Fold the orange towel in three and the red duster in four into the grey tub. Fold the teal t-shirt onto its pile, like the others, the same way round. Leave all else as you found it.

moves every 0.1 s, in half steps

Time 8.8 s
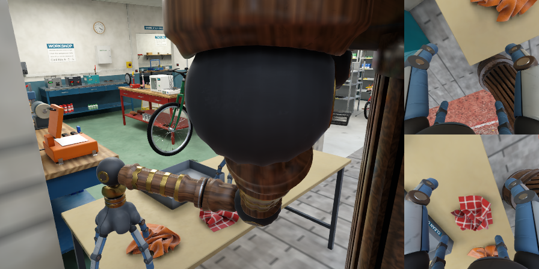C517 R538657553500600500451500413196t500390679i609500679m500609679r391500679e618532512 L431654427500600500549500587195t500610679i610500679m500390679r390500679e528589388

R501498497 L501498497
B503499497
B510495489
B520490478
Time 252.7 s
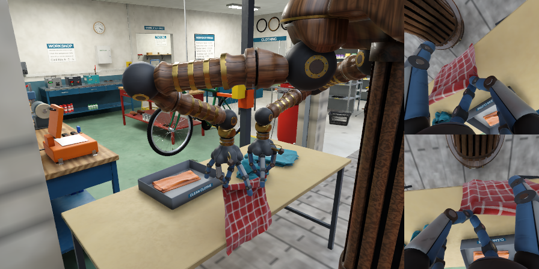C517 R565647550499600500401499516000t500491678i616500677m498509679r384500677e647549610 L520639511500600501432501427000t500505678i616500677m489496681r385500677e456522443

R481516520 L481516520
R484520521 L481520520
R484524521e487500497 L484524521
R483526520e484504495 L484524521
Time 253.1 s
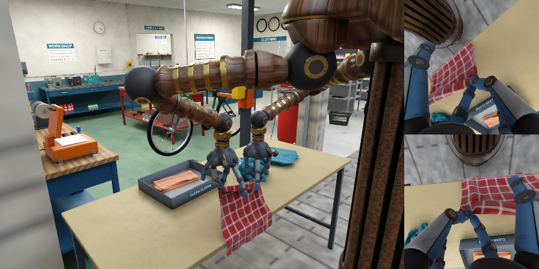C517 R561652555499600500401499515000t500491678i616500677m498509679r384500677e645550610 L516644516500600501432501427000t500505678i616500677m489496681r385500677e457525445

R483526520 L483524520
R485524519 L484524517
R485522519 L484524517
R485522519 L485522519
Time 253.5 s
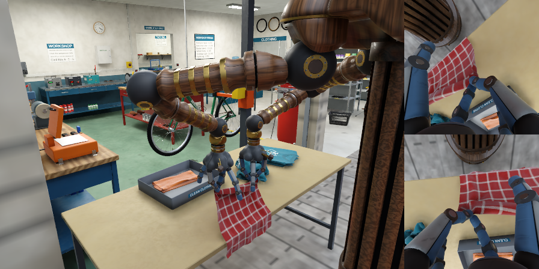C517 R557657560499600500401499516000t500491678i616500677m498509679r384500677e643552609 L512650520500600501432501427000t500505678i616500677m489496681r385500677e457528447

R485522519 L485522519
R485524519 L485524519
R484524517 L484526517
R484524517 L486524516
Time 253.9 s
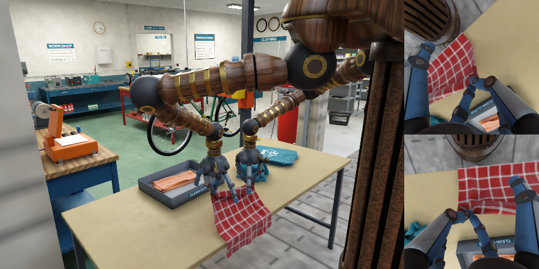C517 R553663564499600499401499516000t500491678i616500677m498509679r384500677e641555608 L508656525500600501431500427000t500505678i616500677m489496681r385500677e458532449

R486524518 L486524518
R486524518e482504495 L486524518
R486526516e481506494 L486524518
R486526516 L486524516
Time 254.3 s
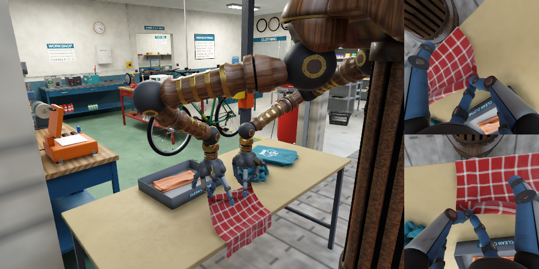C517 R549669568499600499401499516000t500491678i616500677m498509679r384500677e638556606 L505662529500600501431501427000t500505678i616500677m489496681r385500677e460536452

R486524516 L486526516e508514521
R487522515 L487524515
R489520514 L488520512
R492516511 L493516508
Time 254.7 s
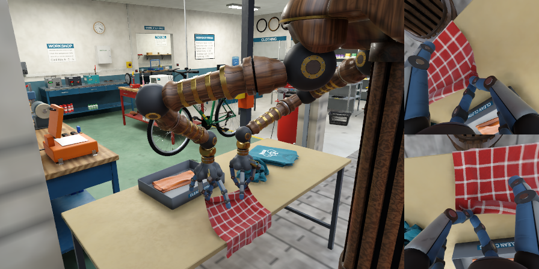C517 R546674572499600500401499516000t500491678i616500677m498509679r384500677e636559605 L502667533500600501432501427000t500505678i616500677m489496681r385500677e461539455

R495510504 L495510504
R499504503 L498504501
L500500500
hold
hold
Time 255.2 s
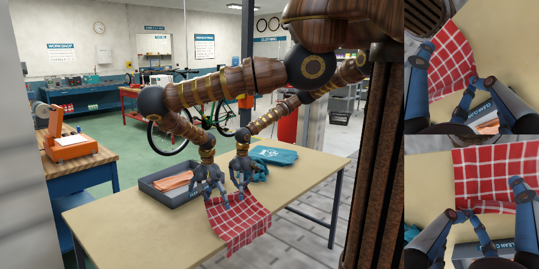C517 R546676572499600500401499516000t500491678i616500677m498509679r384500677e635560604 L501668533500600501432501427000t500505678i616500677m489496681r385500677e461540455

hold
hold
R507496492 L507496492
R513492485502500499500 L513492485498502501500
R517490480 L516490479
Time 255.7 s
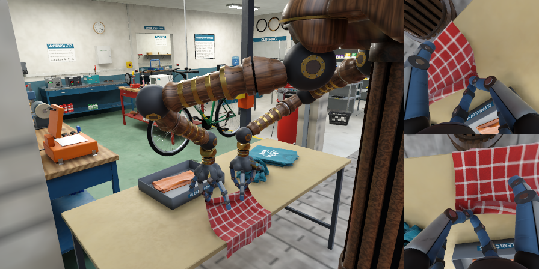C517 R547675571499600500401499516000t500491678i616500677m498509679r384500677e636560604 L502667531500600500431500428000t500505678i616500677m489496681r385500677e461539455

R522488476 L519490475
R523490475e505496502 L521492474
R523492475e504494503 L523492473
R523494475499500498500 L521494474499502498500
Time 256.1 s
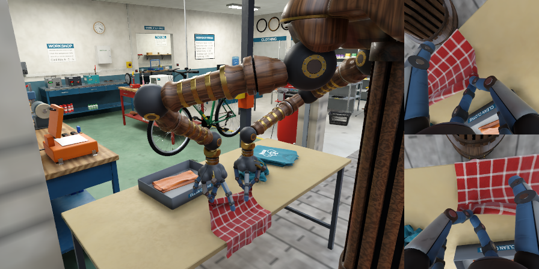C517 R552673565499600501401499515000t500491678i616500677m498509679r384500677e638559605 L507666526500600500431500428000t500505678i616500677m489496681r385500677e460539452

R523496475 L521496474
R522500476 L522500476
R522502476 L523502475498500501500e501502502
R522502476 L523504473e501502502
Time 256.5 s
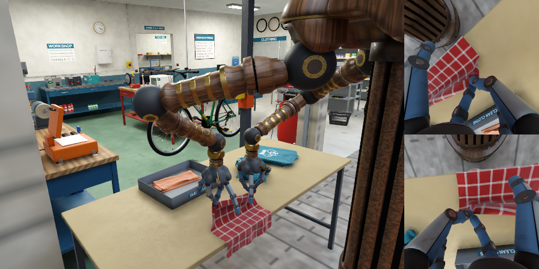C517 R556673560500600500401500516000t500491678i616500677m498509679r384500677e640560605 L511666520500600499431500428000t500505678i616500677m489496681r385500677e460539450

R522504476 L523506475e501508497
R520506477 L523510475e502512495
R520506477 L523510473
R521506479 L523510473
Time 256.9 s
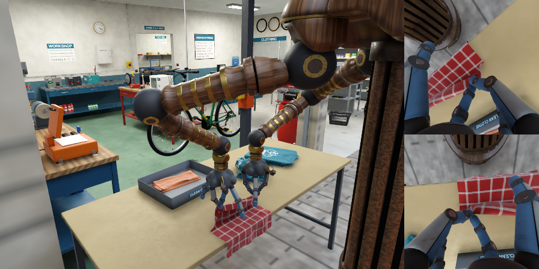C517 R561674555500600500401500516000t500491678i616500677m498509679r384500677e642562604 L516668515500600499431499428000t500505678i616500677m489496681r385500677e460541448

R521508479 L523512475
R520506477 L522512476
R522506476 L522512476
R523508475 L523512475
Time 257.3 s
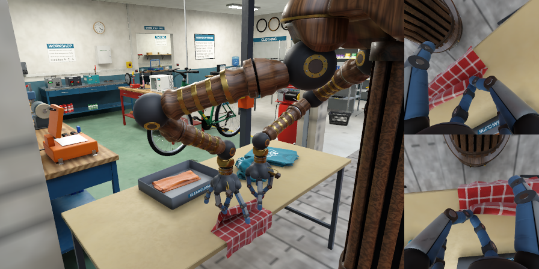C517 R565676550500600500401500515000t500491678i616500677m498509679r384500677e644564603 L520671510500600499431499428000t500505678i616500677m489496681r385500677e461545446

R525508474e501506497 L525512474
R525506474 L526514472
R524506472 L525514470
R523508473 L524514472
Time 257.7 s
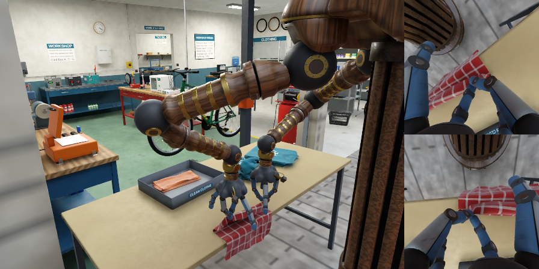C517 R570678545500600500401500515000t500491678i616500677m498509679r384500677e646566603 L526675504500600499430500428000t500505678i616500677m489496681r385500677e462549443

R522510476 L523516475e505516497
R521510479 L519518480e504514500
R516510483 L516520483e505518497
R510514488 L510522488e506518499
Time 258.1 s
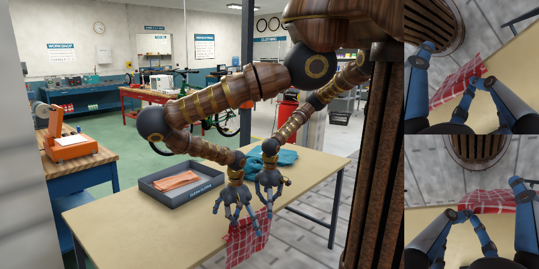C517 R574681540500600500401500516000t500491678i616500677m498509679r384500677e647569601 L530679499500600499430499428000t500505678i616500677m489496681r385500677e463553442

R506516495 L505522493e505514502
R500522500 L503526496e506514504
R495528504 L502530499e507516505
R495532507 L500530500
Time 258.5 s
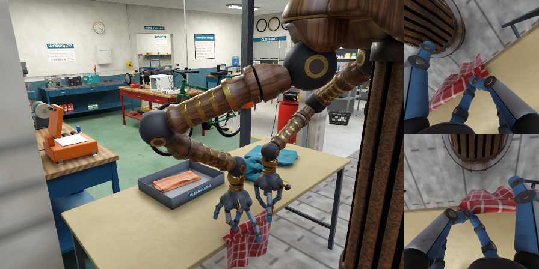C517 R573686541500600500401500516000t500491678i616500677m498509679r384500677e647571600 L530685499500600499430499428000t500505678i616500677m489496681r385500677e464557443

R494530510 L499528503
R491524513 L497524504
R487520515 L495522504
R486516516 L495518507
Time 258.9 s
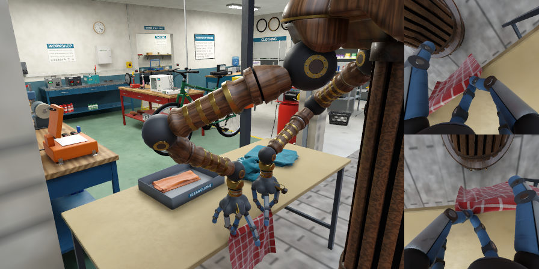C517 R571692544500600500401500515000t500491678i616500677m498509679r384500677e645574598 L528691500500600499430499428000t500505678i616500677m489496681r385500677e466560443

R486514516 L493514508
R489510514 L495510507
R492504511 L496506506
hold
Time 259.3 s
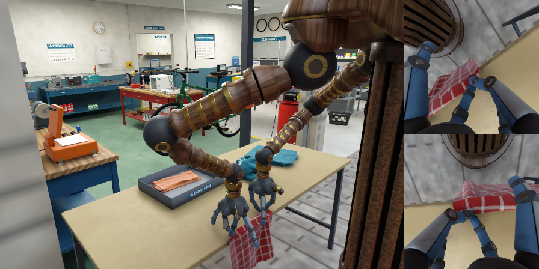C517 R568694547500600500401500515000t500491678i616500677m498509679r384500677e644574598 L527693502500600499431499428000t500505678i616500677m489496681r385500677e467561444

R500500500
R502500499
hold
hold
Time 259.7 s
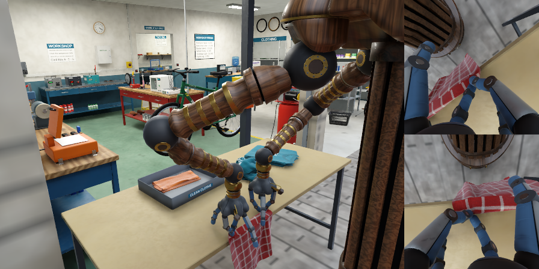C517 R568694547500600500401500515000t500491678i616500677m498509679r384500677e644574598 L527693502500600499431499428000t500505678i616500677m489496681r385500677e467561444

hold
hold
hold
hold
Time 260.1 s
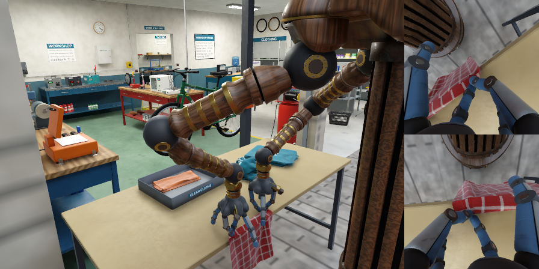C517 R568694547500600500401500516000t500491678i616500677m498509679r384500677e644574598 L527693502500600499431499428000t500505678i616500677m489496681r385500677e467561444

hold
hold
hold
hold
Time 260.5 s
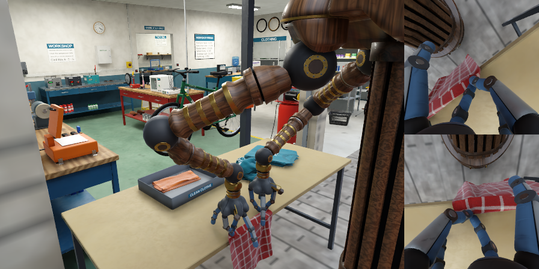C517 R568694547500600500401500516000t500491678i616500677m498509679r384500677e644574598 L527693502500600499431499428000t500505678i616500677m489496681r385500677e467561444

hold
hold
hold
hold
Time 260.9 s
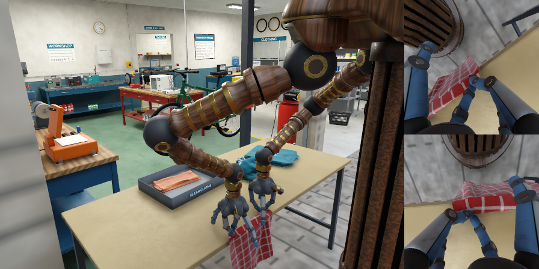C517 R568694547500600500401500516000t500491678i616500677m498509679r384500677e644574598 L527693502500600499431499428000t500505678i616500677m489496681r385500677e467561444

hold
hold
hold
hold
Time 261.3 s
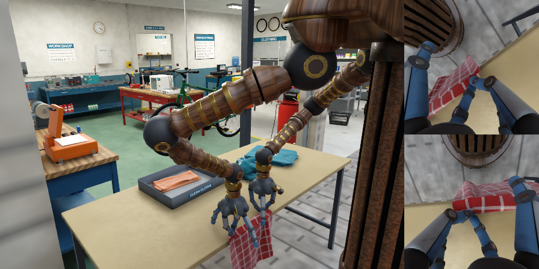C517 R568694547500600500401500516000t500491678i616500677m498509679r384500677e644574598 L527693502500600499431499428000t500505678i616500677m489496681r385500677e467561444

hold
hold
hold
hold
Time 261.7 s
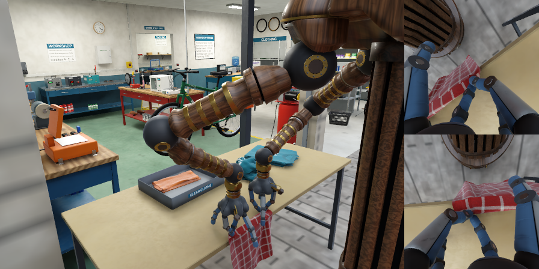C517 R568694547500600500401500516000t500491678i616500677m498509679r384500677e644574598 L527693502500600499431499428000t500505678i616500677m489496681r385500677e467561444

hold
hold
hold
hold
hold
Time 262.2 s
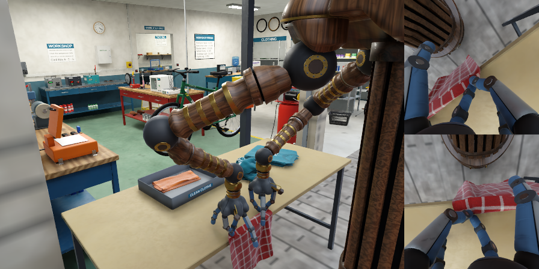C517 R568694547500600500401500516000t500491678i616500677m498509679r384500677e644574598 L527693502500600499431499428000t500505678i616500677m489496681r385500677e467561444

R506484495 L504480498
R509466491e499482512 L504458498
R512450488e499474516 L503438496
R514440482500498500500 L503426496502500499500
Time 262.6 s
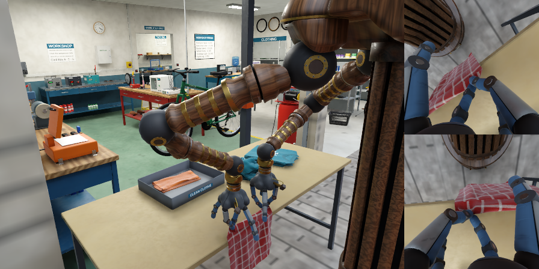C517 R570686545500600500401500515000t500491678i616500677m498509679r384500677e645571600 L527683502500600500430500428000t500505678i616500677m489496681r385500677e464557443

R514434484 L504420498
R512432488 L505418497e482448500
R508430494 L504418498e484446503
R505428496 L502418499e485444501
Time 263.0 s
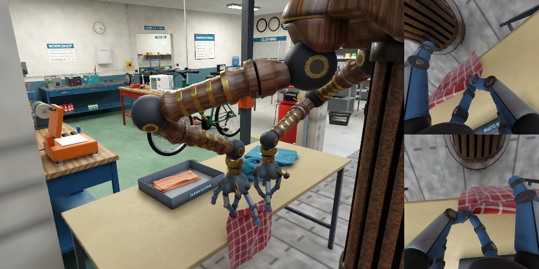C517 R572670543500600500401500515000t500491678i616500677m498509679r384500677e647564604 L528665502500600500431500428000t500505678i616500677m489496681r385500677e460545442

R503424496 L500418500e485442501
R503422496 L500416500e487442500
R505422496 L502414499500500500500e487440497
R505420496 L502416499
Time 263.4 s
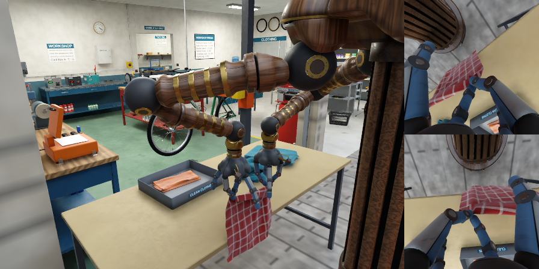C517 R572653542500600500401500515000t500491678i616500677m498509679r384500677e648556608 L528646502500600501431501428000t500505678i616500677m489496681r385500677e457532440

R503422496 L502418499
R502424499e494458514 L500422500
R502428499 L499426503
R498432501 L496428506
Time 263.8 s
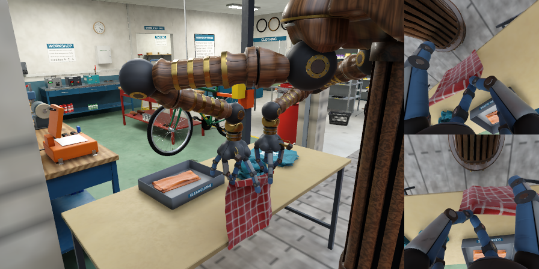C517 R572636542500600500401500515000t500491678i616500677m498509679r384500677e647548611 L527629502500600501431501428000t500505678i616500677m489496681r385500677e455520439

R486432513 L485428519
R473432531e498478505 L471432532e501440502
R461450544e489458510 L462450545e502452508
R456472551e485456510 L458472552e503474510
